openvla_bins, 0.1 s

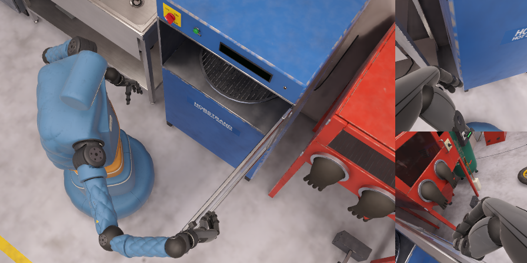R 49 312 1585, 13 -59 80, 83 50 23, 0, tips 16 40 123, 24 51 124, 6 50 125, -13 52 121. L -344 -188 2301, 13 79 59, -46 58 -67, 93, tips 17 8 123, 29 -101 125, 6 -102 124, -18 -102 121. Camera 2779, 4 -37 -93

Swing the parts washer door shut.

123 123 130 129 123 126 0 128 128 128 128 128 128 128 128 128 128 128 128 128 128 128 128 128 128 247 128 128 128 128 128 128 128 128 128 128 128 128
